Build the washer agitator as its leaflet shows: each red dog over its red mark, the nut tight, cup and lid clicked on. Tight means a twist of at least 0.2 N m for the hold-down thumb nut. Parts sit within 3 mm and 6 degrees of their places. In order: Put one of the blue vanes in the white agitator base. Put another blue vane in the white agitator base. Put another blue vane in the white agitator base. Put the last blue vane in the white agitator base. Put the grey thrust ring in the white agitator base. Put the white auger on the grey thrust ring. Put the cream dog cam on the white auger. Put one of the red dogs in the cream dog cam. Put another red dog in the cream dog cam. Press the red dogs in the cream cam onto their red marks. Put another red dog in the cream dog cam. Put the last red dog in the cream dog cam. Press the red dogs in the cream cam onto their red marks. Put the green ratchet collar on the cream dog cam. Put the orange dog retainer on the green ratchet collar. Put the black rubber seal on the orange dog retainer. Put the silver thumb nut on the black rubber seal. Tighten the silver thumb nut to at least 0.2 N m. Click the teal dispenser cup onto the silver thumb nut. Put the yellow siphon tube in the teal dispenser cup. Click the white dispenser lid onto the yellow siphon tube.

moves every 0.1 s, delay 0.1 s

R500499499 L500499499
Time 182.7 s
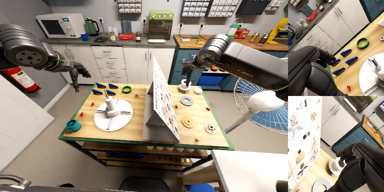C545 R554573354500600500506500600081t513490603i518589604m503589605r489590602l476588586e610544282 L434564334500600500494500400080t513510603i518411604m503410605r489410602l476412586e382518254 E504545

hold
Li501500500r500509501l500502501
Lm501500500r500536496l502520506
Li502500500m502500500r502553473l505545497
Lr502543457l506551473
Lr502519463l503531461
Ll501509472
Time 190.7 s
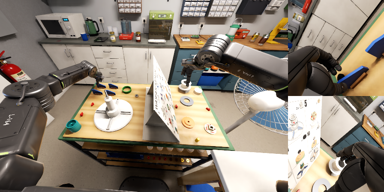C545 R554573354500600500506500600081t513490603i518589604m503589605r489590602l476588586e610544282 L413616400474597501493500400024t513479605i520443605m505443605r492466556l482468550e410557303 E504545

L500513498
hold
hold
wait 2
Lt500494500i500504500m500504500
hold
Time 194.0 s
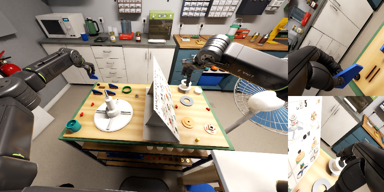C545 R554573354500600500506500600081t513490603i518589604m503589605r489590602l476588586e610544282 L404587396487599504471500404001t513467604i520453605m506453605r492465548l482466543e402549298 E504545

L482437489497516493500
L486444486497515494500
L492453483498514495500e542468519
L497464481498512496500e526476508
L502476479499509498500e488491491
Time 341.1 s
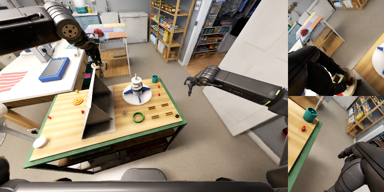C548 R570609361500600500500500600061t513489603i512589604m506537562r492534556l482532550e617556278 L451562363500600499501499400016t512478604i519453607m505446604r491464547l482465543e398521285 E500549

L556528528501514500500
L554532531501514499500
L553534532501514499500
L553534532501513499500
L552534531501513499500
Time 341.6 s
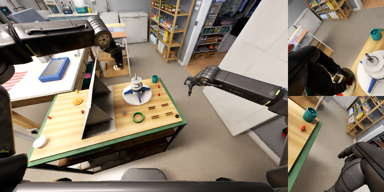C548 R570609361500600500500500600061t513489603i512589604m506537562r492534556l482532550e617556278 L471573374500600498483498401016t512478604i519453607m505446604r491464547l482465543e415527299 E500549

L545535527501511499500
L536534522501509499500
L522525513501506500500
L510514506
hold
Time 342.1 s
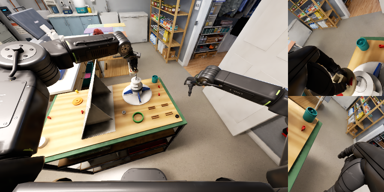C549 R570609361500600500500500600061t513489603i512589604m506537562r492534556l482532550e616556277 L487586383499600498470498405016t512478604i519453607m505446604r491464547l482465543e427536306 E500549

Li498515494m500506497
L499500499501500499500
hold
hold
hold
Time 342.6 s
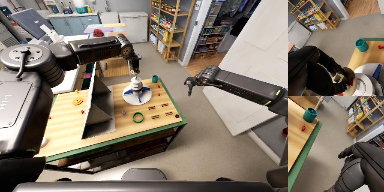C548 R570609361500600500500500600061t513489603i512589604m506537562r492534556l482532550e616556277 L487587384500600499470499405015t512478604i521454606m505447603r491464547l482465543e427536307 E500549

hold
hold
L497500498t504487497i496511495m500503499
hold
hold
Li498512496
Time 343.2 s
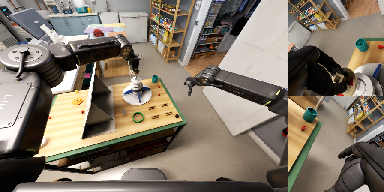C548 R570609361500600500500500600061t513489603i512589604m506537562r492534556l482532550e616556278 L487587384500600499470500405016t513479604i520454606m505446604r491464547l482465543e427536307 E500549

L498499499
hold
hold
L499499498502499500500t503485496i495512495e502496500
L500500498505498500500
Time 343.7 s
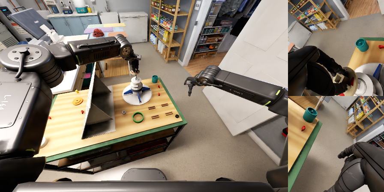C548 R570609361500600500500500600061t513489603i512589604m506537562r492534556l482532550e616556277 L486587384500600500470500405016t513479605i521455606m506447604r491464547l482465543e427536307 E500549

L501500498506496500500
L501501497507496500500t504485496
L501503497506497499500t504484496
L500506497505498499500
L500511498m500503499
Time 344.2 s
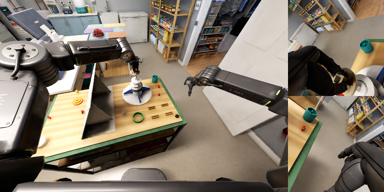C548 R570609361500600500500500600061t513489603i512589604m506537562r492534556l482532550e616556278 L487588384500600508474508404016t513479605i520454606m505447603r491464547l482465543e426535306 E500549

L500515498t504483496
L500517498m500504499
L499518498
L499516499t504483495i497514494
L499513499t503482495m500504498
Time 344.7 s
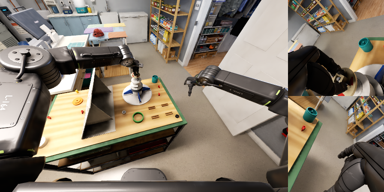C548 R570609361500600500500500600061t513489603i512589604m506537562r492534556l482532550e616556278 L487595384501600509475509404016t513479605i519454607m505447604r491464547l482465543e426538307 E500549

L499509499
hold
hold
hold
hold
L499499498499501499500
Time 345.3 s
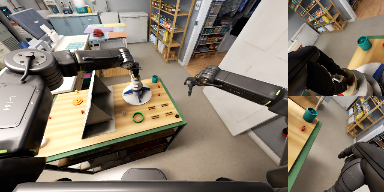C548 R570609361500600500500500600061t513489603i512589604m506537562r492534556l482532550e616556278 L487597384501600509475509404016t512479605i518454606m505447603r491464547l482465543e426539307 E500549

L499499498498503497500
L500499498498505496500
L500500498497505495500
L500499498498504496500
hold
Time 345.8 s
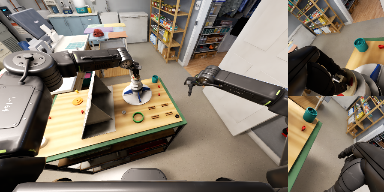C548 R570609361500600500500500600061t513489603i512589604m506537562r492534556l482532550e617556278 L488597383506600506470507405015t512479605i518454606m505447603r491464547l482465543e424541307 E500549

L499499498
hold
hold
L500499499500501499500
hold
hold
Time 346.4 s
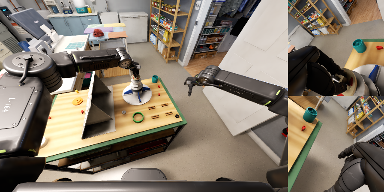C548 R570609361500600500500500600061t513489603i512589604m506537562r492534556l482532550e616556278 L488597383507600505469507405015t512479605i518454606m505447603r491464547l482465543e424541307 E500549

hold
hold
L499501499500500499500
L499503499
L499507499t503482495e502504501
L499511498e504503502
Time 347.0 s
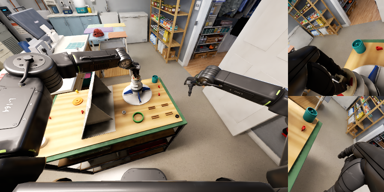C548 R570609361500600500500500600061t513489603i512589604m506537562r492534556l482532550e617556278 L488599384508600505469508405015t512479605i518454606m505446603r491464547l482465543e424542307 E500549

L500513498
L499512498
hold
L499504499
hold
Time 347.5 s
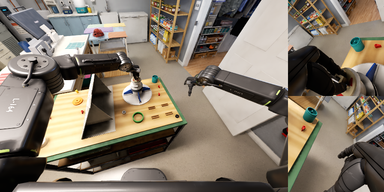C548 R570609361500600500500500600061t513489603i512589604m506537562r492534556l482532550e616556278 L488602383508600505469508405015t512478605i518454606m505446603r491464547l482465543e424543307 E500549

hold
hold
Lt502491498i500507497m500503499
Lt501500500i500499500m500501500
Lt500501500m500499500
Lt500501500i499498500m500498500
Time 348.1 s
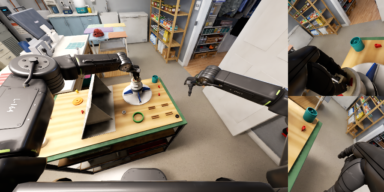C548 R570609361500600500500500600061t513489603i512589604m506537562r492534556l482532550e617556278 L488602384508600505469508405018t512480605i519453606m505446604r491464547l482465543e425543307 E500549

Lt500502500i499498500m500497500
Lt500503500i499497500m500497500
Lt501508500i500487499m500490501r500501503l500501503
Lt501509499i501480498
Lt501506500i502480498m501495501r500501506l501501505
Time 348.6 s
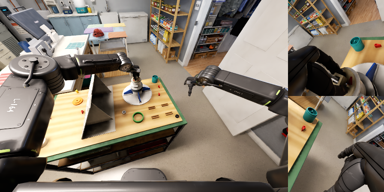C548 R570609361500600500500500600061t513489603i512589604m506537562r492534556l482532550e617556278 L488603384508600505469508405035t512487604i518442605m505436604r491465549l481466545e425543307 E500549

Lt501500500i502493500m501500501
L499499498t500496501i501502501m500503501l500500502
Lt500496500m500502500r500500502l500500501
L499498498t500497500l500501502
L499495498
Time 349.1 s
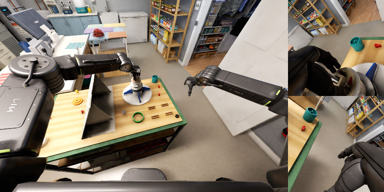C548 R570609361500600500500500600061t513489603i512589604m506537562r492534556l482532550e617556278 L488603383508600505469508405035t512485605i520437605m505437605r491466554l482467549e424543307 E500549

L499491499i500501500r500500501
L499485499
L499484499r500501501
L499488498
hold
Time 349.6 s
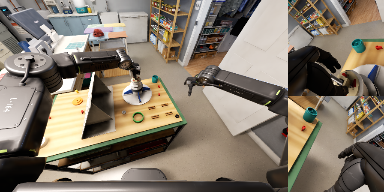C548 R570609361500600500500500600061t513489603i512589604m506537562r492534556l482532550e616556278 L488598383508600505469508405034t512484605i520437605m505437605r491466556l482467550e424541307 E500549

hold
hold
hold
L499480499
L499464499
L500464498
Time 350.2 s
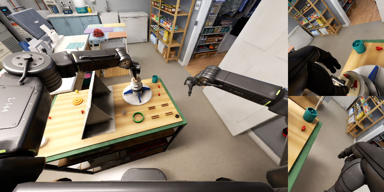C549 R570609361500600500500500600061t513489603i512589604m506537562r492534556l482532550e617556277 L488593383508600505469508405034t512484605i520438605m505437605r491467556l482467550e423539306 E500549

hold
hold
L499497499
hold
hold
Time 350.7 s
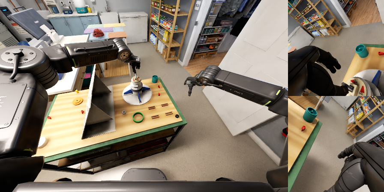C548 R570609361500600500500500600061t513489603i512589604m506537562r492534556l482532550e616556278 L488588383508600505469508405034t512484605i520438605m505437605r491467556l482467550e423537306 E500549

Li500499500m500501500
Lt500506501i499492502m499508497
Lt500515501i496483501m499520483
Lt500522499i494478498m500524466
Lt500520498i495483497m500516466
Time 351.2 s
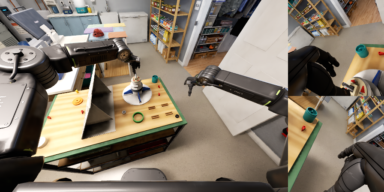C548 R570609361500600500500500600061t513489603i512589604m506537562r492534556l482532550e616556278 L488588383508600505469508405050t512502605i515417606m504462578r491467556l482467550e423537306 E500549

Lm501505480
Lm501501493
Li499499500m500500496
Lm500500496
B500498500
